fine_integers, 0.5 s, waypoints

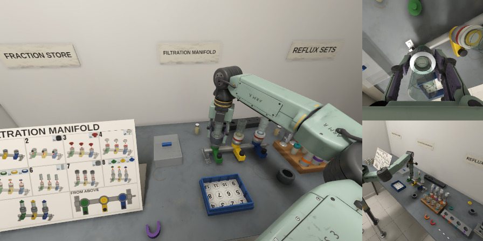R 687 -197 972, 1 0 -100, -43 -90 0, 50. Base. Camera 245 -7 1353, 83 -7 -55, -8 -100 0
68701,-19667,97249,30613,-6950,143,5048,0,0,0

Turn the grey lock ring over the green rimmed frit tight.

68493,-19502,97237,22842,-21603,47,3769,-3,12,6
